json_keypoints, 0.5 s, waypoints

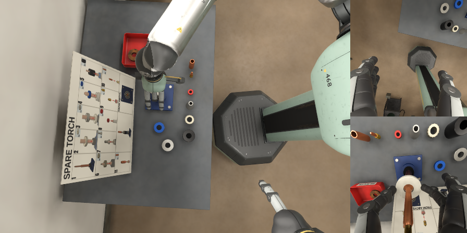R 608 -137 162, 3 -1 -100, 14 99 -1, 52, tips 0 -36 145, 23 78 145, 0 34 146, -23 77 145. L 339 277 345, 0 0 -100, 0 -100 0, 126, tips 0 76 145, 23 -74 147, 0 -74 147, -23 -74 147. Base. Camera 556 78 880, -1 -14 -99, -100 9 0
{"right": {"points": [604.4, -135.3, 282.0, 603.1, -172.3, 162.3, 613.0, -101.0, 161.8], "thumb": [0.0, -35.7, 145.0], "index": [23.0, 77.7, 144.8], "middle": [0.0, 33.9, 146.2], "ring": [-23.0, 77.1, 145.1]}, "left": {"points": [339.7, 276.9, 464.5, 339.4, 203.8, 344.6, 339.4, 349.9, 344.5], "thumb": [0.0, 75.7, 144.9], "index": [23.0, -74.1, 146.5], "middle": [0.0, -74.1, 146.5], "ring": [-23.0, -74.1, 146.5]}, "base": [0.0, 0.0, 0.000]}

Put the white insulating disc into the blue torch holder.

{"right": {"points": [563.0, -128.9, 266.5, 600.3, -164.3, 154.5, 608.4, -108.0, 153.8], "thumb": [0.0, -28.1, 143.9], "index": [23.0, 78.1, 144.9], "middle": [0.0, 22.4, 144.3], "ring": [-23.0, 77.8, 145.0]}, "left": {"points": [339.1, 276.5, 464.7, 339.0, 203.5, 344.7, 338.9, 349.6, 344.8]}, "base": [0.1, 0.1, 0.000]}
